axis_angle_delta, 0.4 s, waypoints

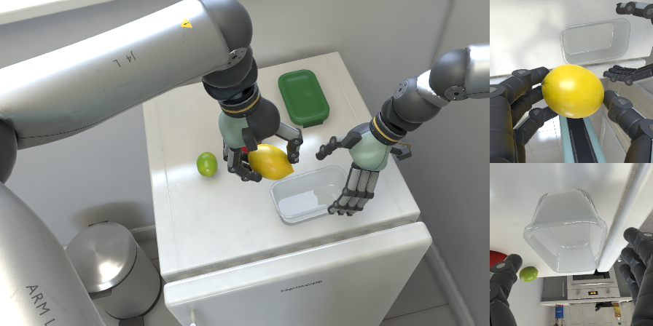R 549 -53 934, 0 55 -83, -100 1 0, 114, tips 0 -67 145, 23 65 147, 0 65 147, -23 65 147. L 536 77 1070, -8 -17 -98, -13 -97 18, 61, tips 0 44 145, 23 -32 146, 0 -35 147, -23 -20 144. Camera 129 144 1673, 57 -4 -82, -21 -97 -10

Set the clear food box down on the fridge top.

right position: -0.1 -0.2 -2.0; rotation: 0.01 0.02 1.00 2.3; gripper: 10.0; thumb: 0.0 0.9 0.0; index: 0.0 -0.8 0.0; middle: 0.0 -0.9 0.0; ring: 0.0 -0.9 0.0
left position: 0.0 0.0 0.0; gripper: 4.7; thumb: 0.0 -1.6 -0.1; index: 0.0 1.2 -0.2; middle: 0.0 1.3 -0.3; ring: 0.0 0.0 0.0
